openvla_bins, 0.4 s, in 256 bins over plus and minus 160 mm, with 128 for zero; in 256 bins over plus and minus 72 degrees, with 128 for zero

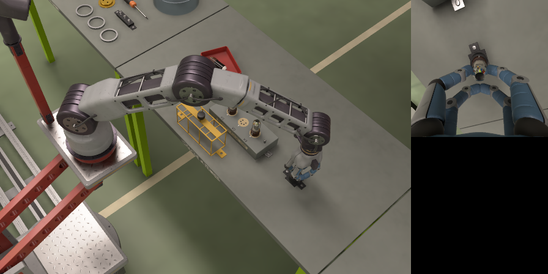R 317 118 1507, -1 55 83, 93 -30 21, 22, tips 19 -19 145, 18 20 146, -18 6 140, -18 -4 140. Base. Camera 1388, 2 -56 -83

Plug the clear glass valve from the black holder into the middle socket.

128 118 114 128 127 127 15 128 129 128 128 127 128 128 128 128 128 128 128 128 128 128
